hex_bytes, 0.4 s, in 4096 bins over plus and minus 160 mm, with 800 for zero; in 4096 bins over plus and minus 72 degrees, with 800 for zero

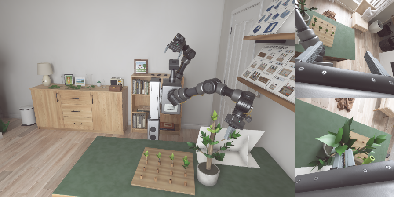R 448 502 916, -46 84 -28, -80 -53 -28, 5. L 203 94 1575, -40 59 -70, -91 -35 22, 110. Base. Camera 1627, 0 29 96, 100 -1 0

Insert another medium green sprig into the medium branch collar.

7E97EE81B7EB7F27FEFFF800800800800800800000800800800
